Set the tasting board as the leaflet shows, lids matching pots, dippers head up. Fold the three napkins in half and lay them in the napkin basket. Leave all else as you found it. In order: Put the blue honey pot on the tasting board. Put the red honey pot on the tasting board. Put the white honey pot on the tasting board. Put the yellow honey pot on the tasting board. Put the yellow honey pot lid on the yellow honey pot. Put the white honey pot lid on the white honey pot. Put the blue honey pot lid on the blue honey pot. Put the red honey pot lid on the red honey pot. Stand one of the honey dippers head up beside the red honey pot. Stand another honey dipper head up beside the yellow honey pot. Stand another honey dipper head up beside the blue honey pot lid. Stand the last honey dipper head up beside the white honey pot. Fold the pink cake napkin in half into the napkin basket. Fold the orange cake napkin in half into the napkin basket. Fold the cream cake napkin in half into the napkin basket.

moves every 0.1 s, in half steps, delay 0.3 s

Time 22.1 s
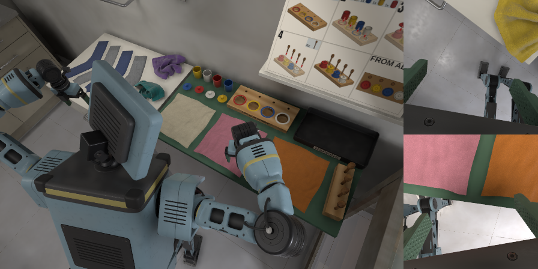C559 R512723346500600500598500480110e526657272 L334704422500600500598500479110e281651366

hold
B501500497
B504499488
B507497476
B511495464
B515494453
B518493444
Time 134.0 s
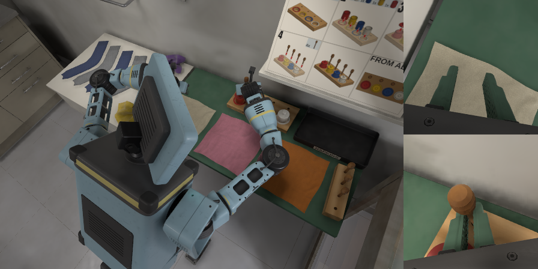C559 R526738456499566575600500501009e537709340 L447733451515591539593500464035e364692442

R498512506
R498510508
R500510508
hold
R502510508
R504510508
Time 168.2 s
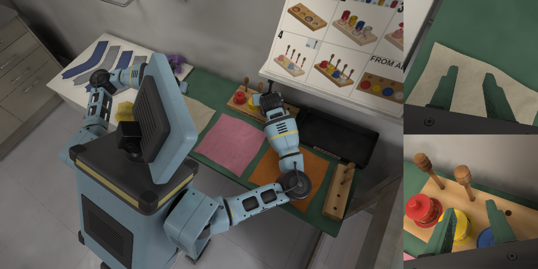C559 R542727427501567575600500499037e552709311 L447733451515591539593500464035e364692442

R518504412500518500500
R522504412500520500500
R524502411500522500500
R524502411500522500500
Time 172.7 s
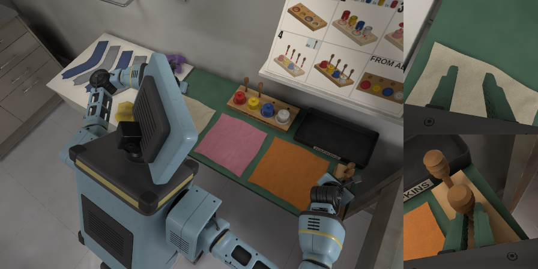C559 R604739327560567544559500419009e536692236 L447733451515591539593500464035e364692442

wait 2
R500484500
R500466500
R500448500
R496440502
R480446512500496500500
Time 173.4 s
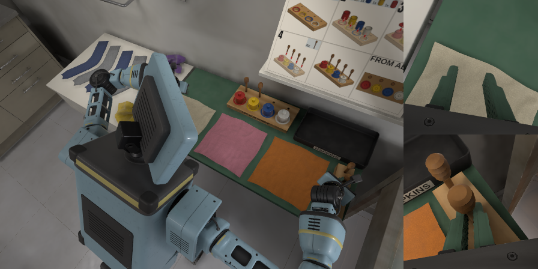C559 R604735327560567544559500419009e536692236 L447733451515591539593500464035e364692442

R463462525500490500500
R455478539500484500500
R453488551500478500500
R453494557500474500500
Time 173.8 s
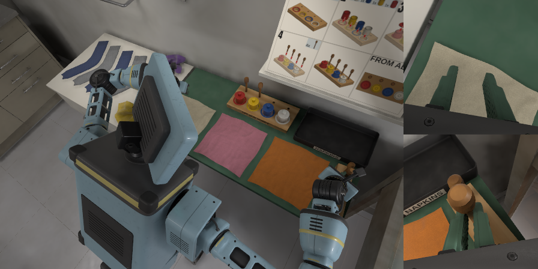C559 R600725330559567546561500421009e535691235 L447733451515591539593500464035e364692442

R455496559500472500500
R455494559500472500500
R455496559500472500500
R455496561500472500500
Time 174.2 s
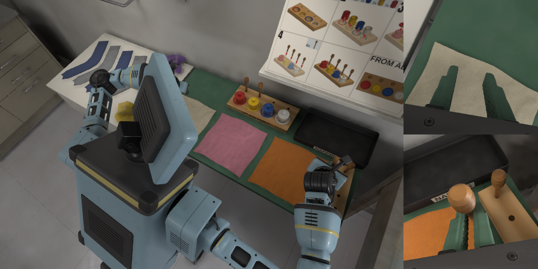C559 R590723341550567555575500433009e538693239 L447733451515591539593500464035e364692442

R455496561500472502500
R455496559500474502500
R455496559502474500500
R459496561502476500500
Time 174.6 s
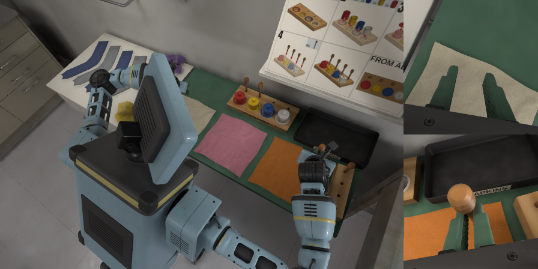C559 R580722354537567564587500450009e543695245 L447733451515591539593500464035e364692442

R463498561500480500500
R465500563500482500500
R463500563500482500500e523510554
R463500563500482500500e519510554
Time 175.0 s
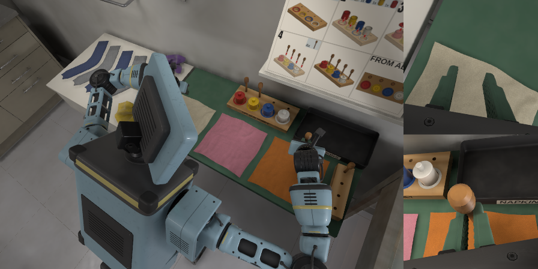C559 R572721367525567570594500466009e548699254 L447733451515591539593500464035e364692442

R465496561500480500500
R463502561500480500500
R463500561502482500500
R465498561502482500500
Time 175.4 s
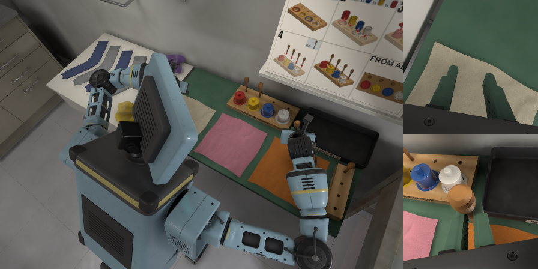C559 R564721380515567572598500480009e552702266 L447733451515591539593500464035e364692442

R467500563500482500500
R477500564500486500500
R487500568500490500500e503506572
R495500568500492500500e501500570
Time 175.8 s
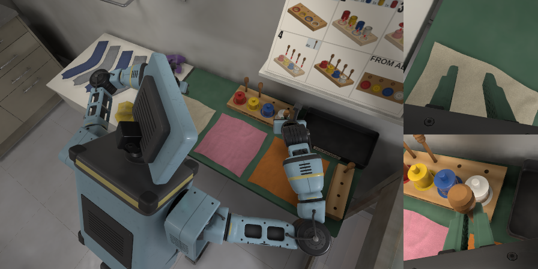C559 R557721394505567574600500493009e555705280 L447733451515591539593500464035e364692442

R497500568500492500500
R503500568
R507500568500498498500
R509504566
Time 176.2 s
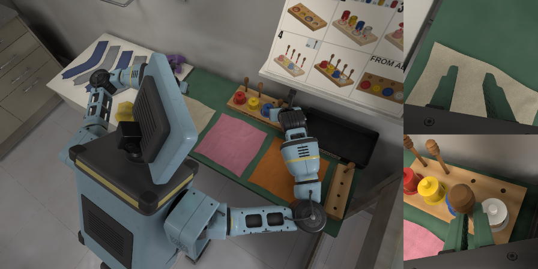C559 R555721409499567574600501501009e555706295 L447733451515591539593500464035e364692442

R507508566
R505516564
R501526558
R499536544
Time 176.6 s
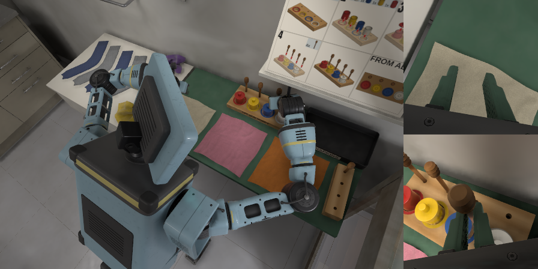C559 R557722423499567574600500502009e552707310 L447733451515591539593500464035e364692442

R499540530
R500536518e494510512
R500526510e498502504
R500514504e498504500
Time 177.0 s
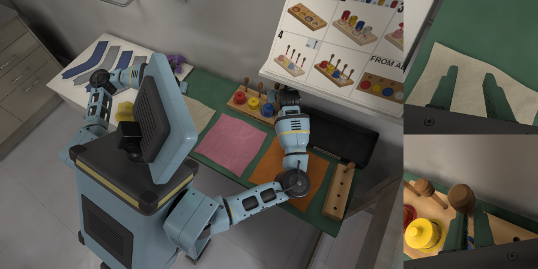C559 R557729433499567574600500502009e549710319 L447733451515591539593500464035e364692442

hold
hold
hold
hold
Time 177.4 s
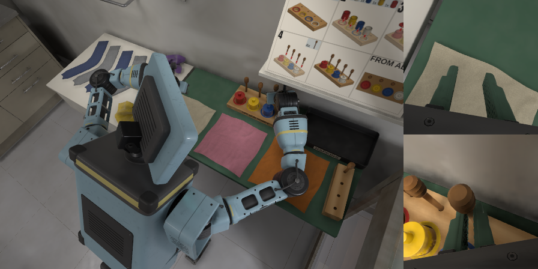C559 R557732435499567574600500501009e549711319 L447733451515591539593500464035e364692442

R498500498
R498502494
R500504494
R500506498
R500508500
R500508500
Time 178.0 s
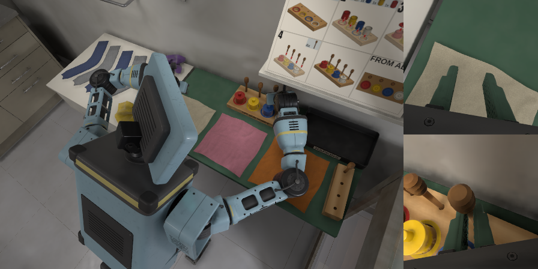C559 R557733434499567574600500501009e549711318 L447733451515591539593500464035e364692442

R500508500
R500508500
R500510500
R500510500
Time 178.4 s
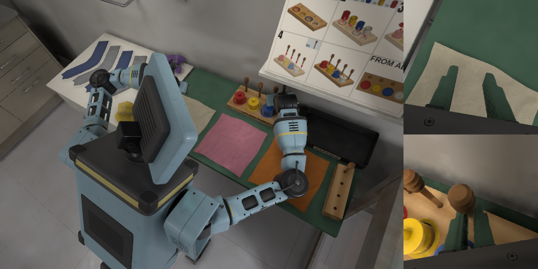C559 R557734434499567574600500501009e549712318 L447733451515591539593500464035e364692442

R500510500
R500508500
R500508500
R500510500
